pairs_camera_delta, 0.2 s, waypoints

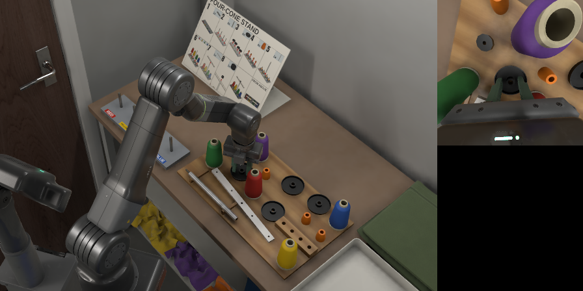R 71 74 1835, -1 65 76, 95 25 -19, 33. Base. Camera 1469, 1 -65 -76

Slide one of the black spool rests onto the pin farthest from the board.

position x=+0 y=-1 z=+0 rotation rx=+0.0 ry=+0.0 rz=+0.0 grip=-19 | base forward=+0 left=+0 turn_left=+0.0
